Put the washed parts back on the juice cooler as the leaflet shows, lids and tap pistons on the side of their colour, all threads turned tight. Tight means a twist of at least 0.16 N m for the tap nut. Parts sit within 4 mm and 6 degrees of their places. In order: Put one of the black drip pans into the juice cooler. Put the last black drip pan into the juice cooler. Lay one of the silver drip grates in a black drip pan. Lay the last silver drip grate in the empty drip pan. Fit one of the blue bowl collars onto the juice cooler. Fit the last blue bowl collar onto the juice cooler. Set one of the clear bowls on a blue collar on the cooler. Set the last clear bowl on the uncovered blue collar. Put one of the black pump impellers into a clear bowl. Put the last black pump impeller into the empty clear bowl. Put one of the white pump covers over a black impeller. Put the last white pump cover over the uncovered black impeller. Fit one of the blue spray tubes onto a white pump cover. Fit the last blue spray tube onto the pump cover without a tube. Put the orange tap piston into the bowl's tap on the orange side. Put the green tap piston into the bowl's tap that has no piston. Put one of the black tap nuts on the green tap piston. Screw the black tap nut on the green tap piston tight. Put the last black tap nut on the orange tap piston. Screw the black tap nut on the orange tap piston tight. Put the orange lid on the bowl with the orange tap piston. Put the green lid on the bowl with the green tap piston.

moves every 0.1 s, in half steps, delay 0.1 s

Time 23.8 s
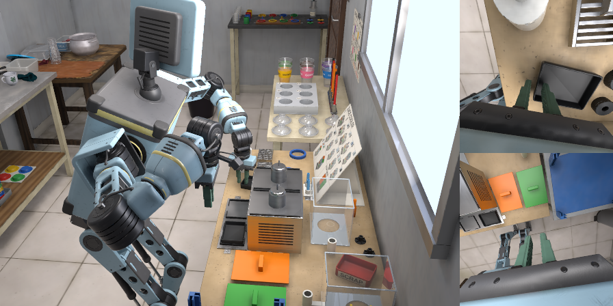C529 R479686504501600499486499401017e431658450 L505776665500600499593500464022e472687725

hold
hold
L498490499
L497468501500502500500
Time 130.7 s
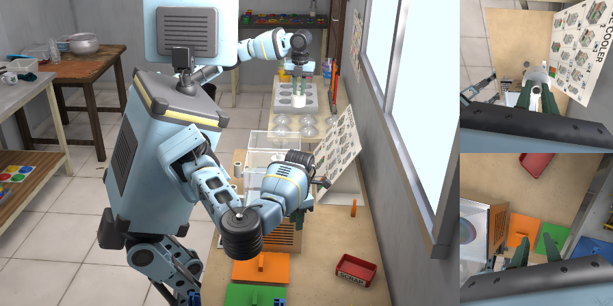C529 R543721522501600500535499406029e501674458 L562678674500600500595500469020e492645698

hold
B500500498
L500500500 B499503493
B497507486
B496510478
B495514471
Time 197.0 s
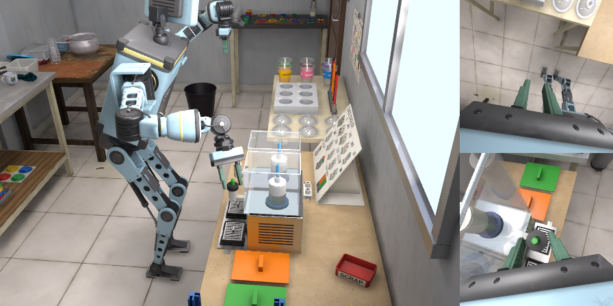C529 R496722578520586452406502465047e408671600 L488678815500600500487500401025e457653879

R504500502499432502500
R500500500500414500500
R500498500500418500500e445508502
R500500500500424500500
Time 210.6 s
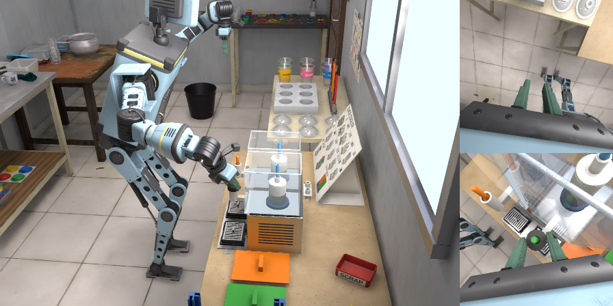C529 R496722580542586529558499419039e403671599 L488678815500600500487500401025e457654879

R499502497500576500500
R499502497500574500500
R501502498502572501500
R501502498500572500500
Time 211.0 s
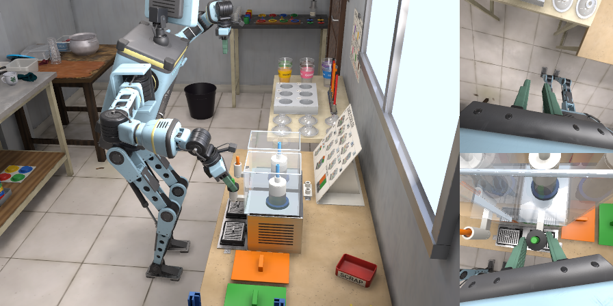C529 R496722579551586505511499401039e395672599 L488678816500600500487500401025e457654879

R501502498500572500500
R501502498501572498500
R500502500501572498500
R500502500502574501500
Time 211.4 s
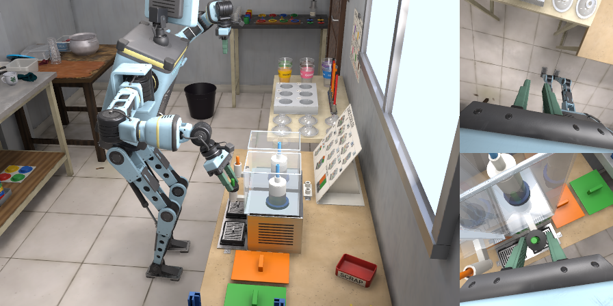C529 R496722579547586478458500409039e394672600 L488678815500600500487500401025e457654879

R500504500502582501500
R501504498500590500500e566496499
R500502500501572498500
R500502500501534498500
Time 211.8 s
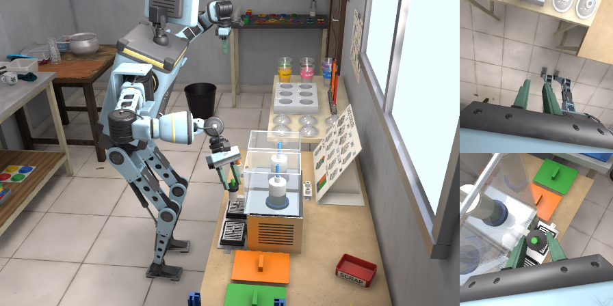C529 R496722579526586456413501451039e405671599 L488677815500600500487500401025e457654879

hold
hold
R500502500500500500500
hold
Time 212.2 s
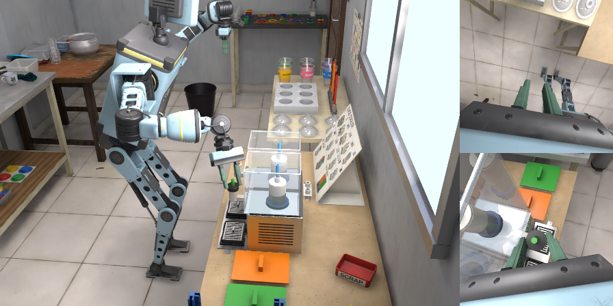C529 R496722579519586452407501464039e408671600 L488678815500600500487500401025e457654879

hold
R500502500500500500510
R500502500500500500508
hold
hold
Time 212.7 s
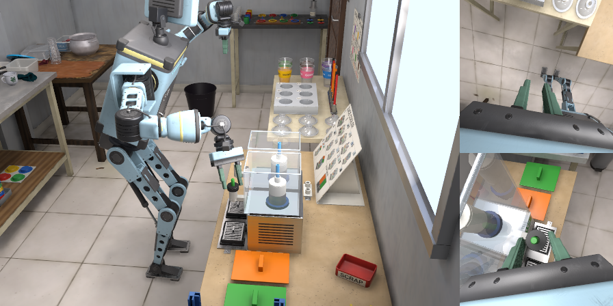C529 R496722579519586452406501465047e408671600 L488678815500600500487500401025e457654879

R503500499500478500500
R503500499500440500500
R500500500502416501500
R499498502501416498500
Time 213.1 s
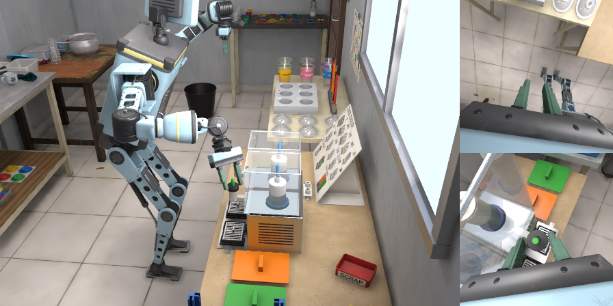C529 R496723579529586457416501446047e404671599 L488678815500600500487500401025e457654879

R502498501501424498500e455506502
R502500501500428500500 Le497498501
R502500501500428500500
R500498500498428499500
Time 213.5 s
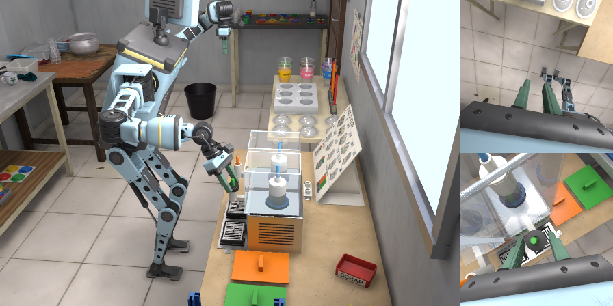C529 R496723579548586481461501408047e394672600 L488678815500600500487500401025e457654879

R499504502498428499500
R501500503500428500500
R501500503500426500500
R501500503500426500500
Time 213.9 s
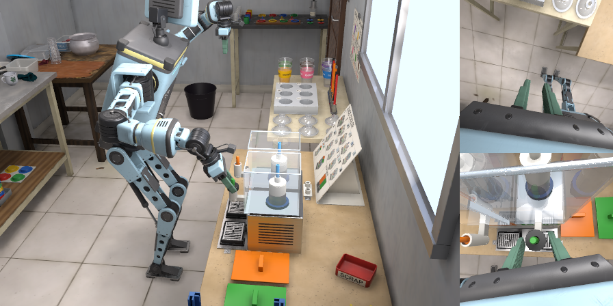C529 R496722579551586508515500401047e395672599 L488678815500600500487500401025e457653879

R499500502500422500500e562496499
R498500504498416499500
R499498502498422499486
R499504502500454500500
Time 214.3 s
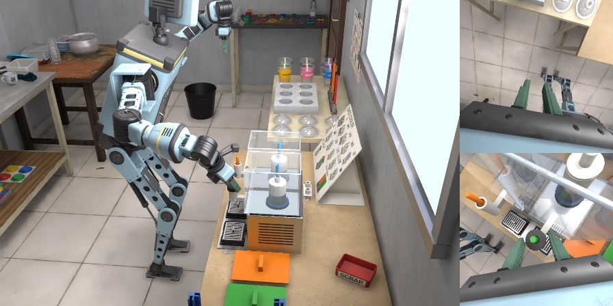C529 R496722580538586535568499427047e409671600 L488677815501600500487500401025e457653879

R500500500500484500500
hold
R498500499498510499500
R501500498497542501500
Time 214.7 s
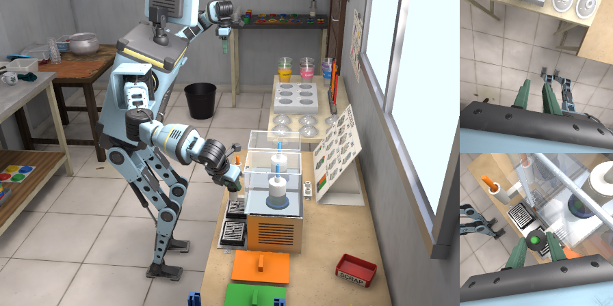C529 R496723580530586542582500443039e417672601 L488678815500600500487500401025e457653879

R501500498499572502500
R499500497500582500500
R499500497501578498500
R501500498501574498500
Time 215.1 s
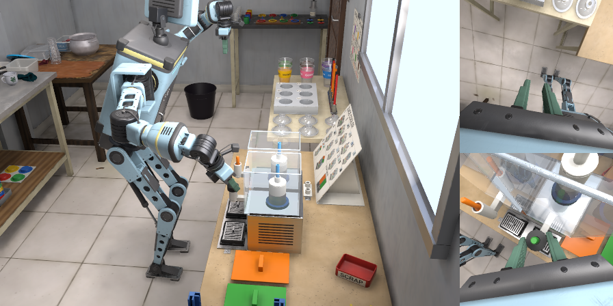C529 R496722580546586521542500409039e399671599 L488678815500600500487500401025e457653879

R501500498500574500500e462506503
R501500498500572500500
R501500498500570500500
R501500498500572500500
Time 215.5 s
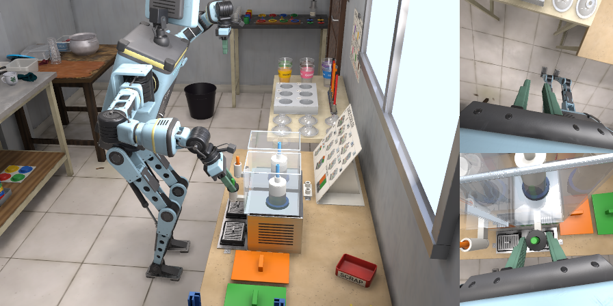C529 R496722579551586497495500400039e393672600 L488678815500600500487500401025e457654879

R500500500500572500500
R500500500500572500500
R499500497500576500500
R499500497500584500500e556496496
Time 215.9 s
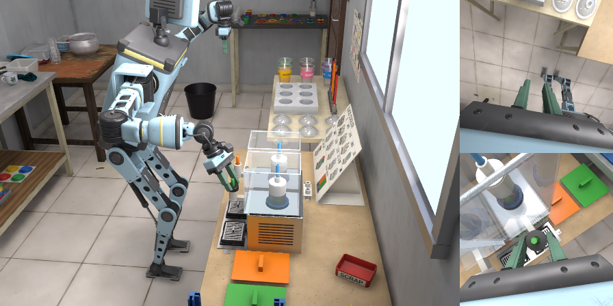C529 R496722579543586471444500417039e396672599 L488677815500600500487500401025e457654879

R498500499500590500510
R500500500500566500508e555492500
R500504500500528500500
R501498498501478498500
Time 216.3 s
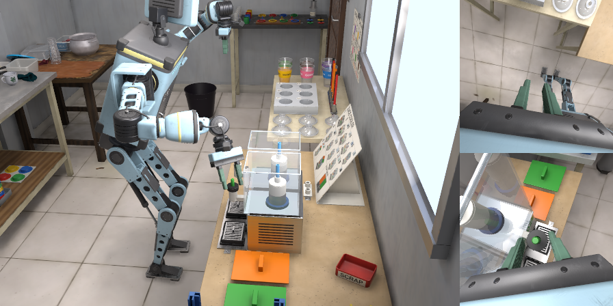C529 R496723579520586453408501462047e408671600 L488678815500600500487500401025e457653879

R498502499500432500500
R497502501500414500500
R501500503500418500500
R504498502500424500500
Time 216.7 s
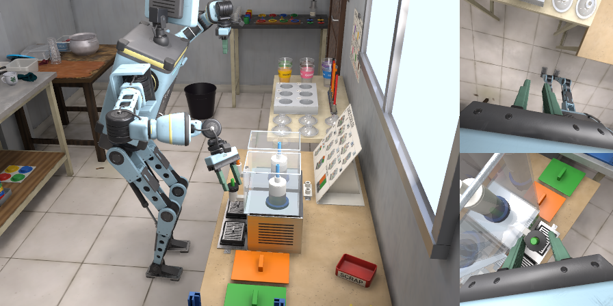C529 R496723579536586464428501430047e399672599 L488677815500600500487500401025e457653879

R502500501500426500500
R502500501500428500500
R500500500500428500500
R499500502500428500500
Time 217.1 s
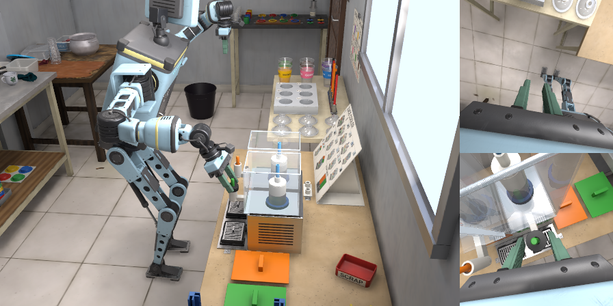C529 R496723579550586488477500403047e393672600 L488678815500600500487500401025e457653879

R501500503500428500500
R501500503500426500500
R499500502498426499500
R499500502498422499500e563494497
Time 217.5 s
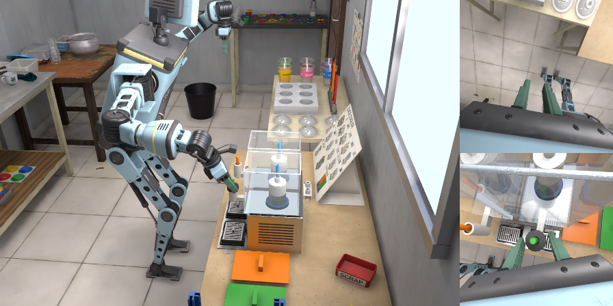C529 R496723579549586516531500405047e398672599 L488678815500600500487500401025e457653879

R498500504500416500500
R501496503501426498486
R499502502500460500500
R500502500498488499500
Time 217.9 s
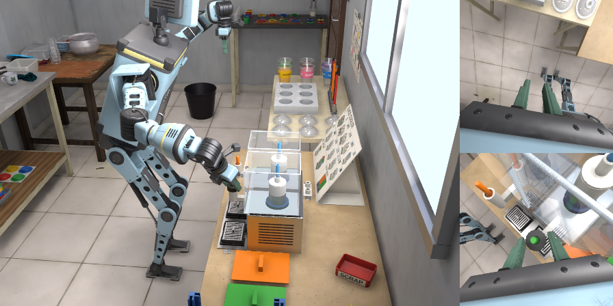C529 R496723580531585542581500441038e416671601 L488678815500600500487500401025e457653879

hold
R499502497498514499500
R501502498499548502500
R499502497499576502500
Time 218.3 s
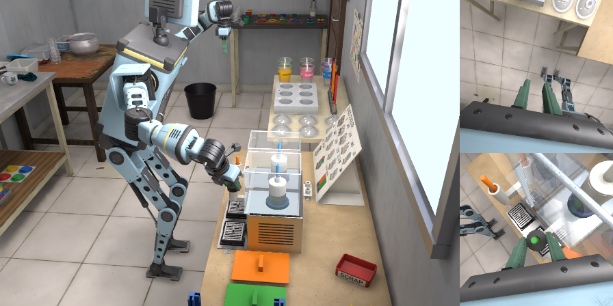C529 R496723580533586539576500435038e411671600 L488678815500600500487500401025e457653879

R499502497500582500500
R499502497500578500500
R501502498500576500500
R501502498500574500500
